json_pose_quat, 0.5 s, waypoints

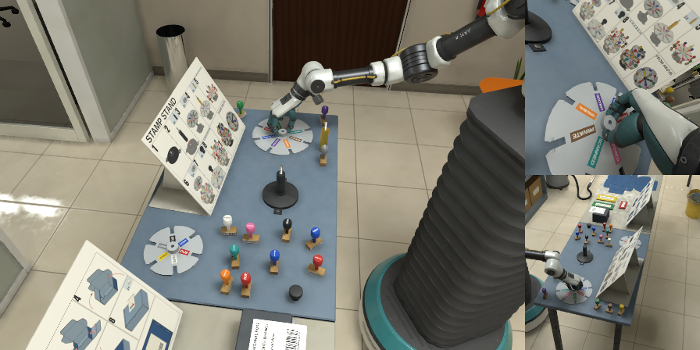R 477 -523 21, 0 0 -100, 100 -5 0, 23, tips 15 27 125, 24 66 126, 6 64 126, -10 40 66, -21 39 59. Base. Camera 855 491 888, -20 -68 -71, -95 30 -1
{"arm": {"position": [0.477, -0.523, 0.021], "rotation": [0.000, -0.725, -0.689, -0.002], "gripper": 0.023, "thumb": [0.015, 0.027, 0.125], "index": [0.024, 0.066, 0.126], "middle": [0.006, 0.064, 0.126], "ring": [-0.010, 0.040, 0.066], "little": [-0.021, 0.039, 0.059]}, "base": [0.000, 0.000, 0.000]}

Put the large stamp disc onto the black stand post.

{"arm": {"position": [0.475, -0.523, 0.017], "rotation": [0.000, -0.730, -0.684, -0.001], "gripper": 0.006, "thumb": [0.019, 0.061, 0.110], "index": [0.021, 0.048, 0.120], "middle": [0.005, 0.048, 0.118], "ring": [-0.010, 0.040, 0.062], "little": [-0.020, 0.039, 0.056]}, "base": [0.000, 0.000, 0.001]}
